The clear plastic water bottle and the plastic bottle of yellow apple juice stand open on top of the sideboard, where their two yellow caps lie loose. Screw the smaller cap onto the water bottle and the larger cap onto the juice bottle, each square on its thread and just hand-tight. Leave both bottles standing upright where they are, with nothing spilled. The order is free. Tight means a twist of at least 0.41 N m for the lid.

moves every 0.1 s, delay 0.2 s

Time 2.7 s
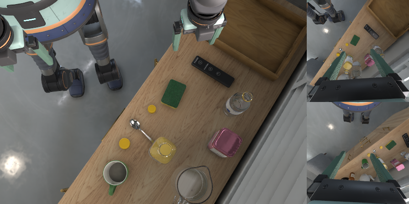C577 R427663309501600499598499519080e356614314 L522671327499600501598501519080e523626396

hold
R502505499501504500500 L499503498499498502500
R505512496503511500496 L498508495497494506500
R509521493505520501500 L497516489494489513500
R513530491506528500496 L495524482492482519500
R517538489508536499500 L494531477491476525500
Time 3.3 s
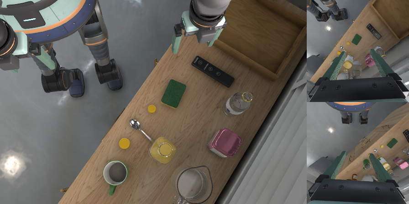C577 R428666308501600502600499508076e357615313 L522673325493600497597508525080e524627396

R519542487509540498497e507516490 L493534473491472530500
R521545486509543496500e504516490 L493536471492468533500
R521544485508544494496 L494535471495468533500
R521544484507543493500 L494533470497469534500
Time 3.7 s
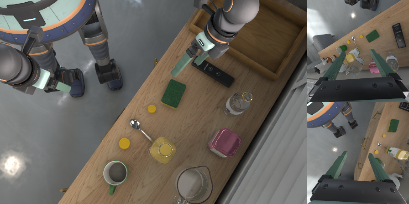C577 R436684303507599513588500453069e361622309 L518687314459588476569548554080e530643398

R521545483506544492497 L496533470499469535500
R522544482504544491500 L499533472502470535500e495555503
R522544481502544491496 L499534473504471535500e491554502
R522545480500544490500e518498506 L499534472506472535500
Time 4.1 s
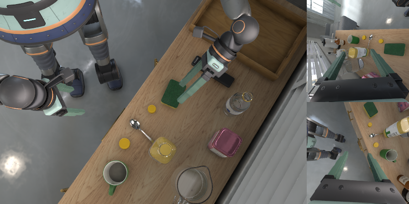C577 R446706295530595510532500405062e361630304 L515704300436555445496568573080e531674400

R522546478499544489500e533492515 L500537472508473537500
R515532483498532492500e529495514 L501527481506480527500
R506514492498515496500e509505501 L500513492503491512500
Re491512490
